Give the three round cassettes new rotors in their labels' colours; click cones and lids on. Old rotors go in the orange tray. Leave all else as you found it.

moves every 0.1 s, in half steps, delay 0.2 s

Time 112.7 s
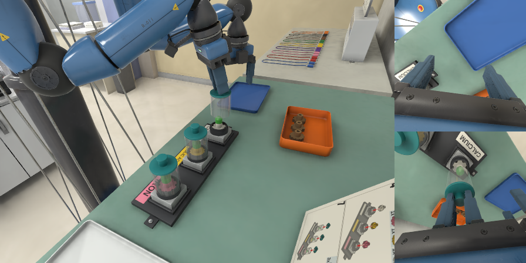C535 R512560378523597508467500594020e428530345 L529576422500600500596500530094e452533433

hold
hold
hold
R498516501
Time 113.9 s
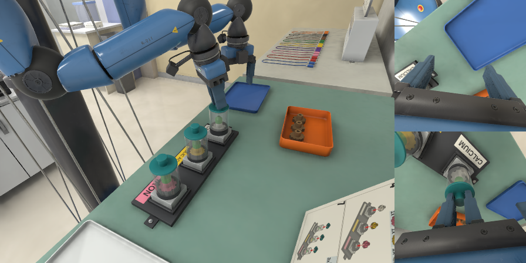C535 R512572378523597508467500594020e426530344 L530576422500600500596500530094e452533433

R500502500
hold
hold
R500502500500500500518
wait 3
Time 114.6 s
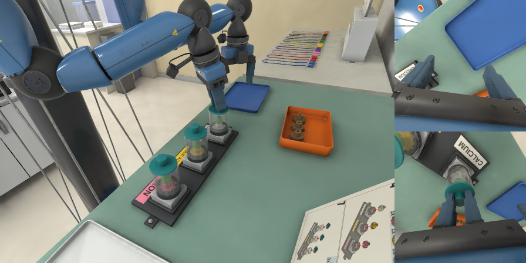C535 R512572378523597508467500594020e426530344 L530576422500600500596500530094e452533433

hold
hold
R500488500
R499464498
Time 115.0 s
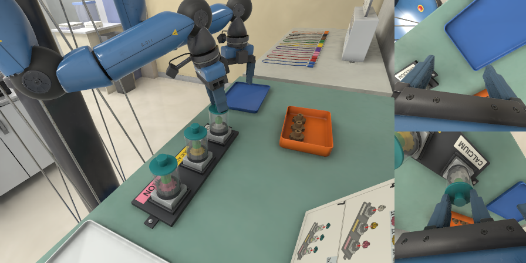C535 R512572378523597508467500594038e426530344 L530576422500600500596500530094e452533433

R485446492500500500540
R459444480500500500540
R433456469500500500540
R419470462500500500540
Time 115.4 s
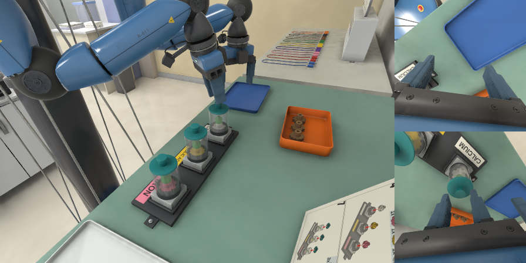C535 R508562376523597508467500594048e424531343 L530577422500600500596500530094e452533433

R412478459500500500532
R411480457
R422484461
R437488469
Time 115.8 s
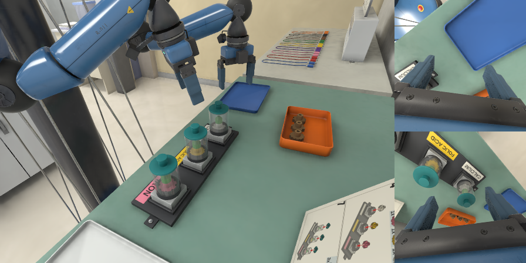C535 R489556367524597508467500594094e408533336 L529576422500600500596500530094e452533433

R457490481
R480496492
hold
hold
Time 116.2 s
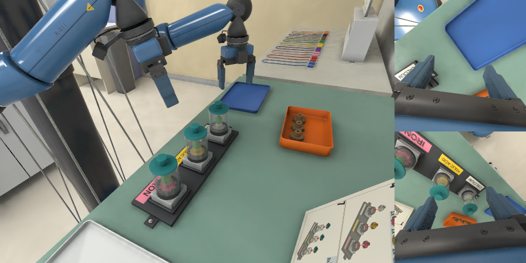C535 R479554362523597508467500594094e399533333 L529576422500600500596500530094e452533433

hold
hold
hold
hold
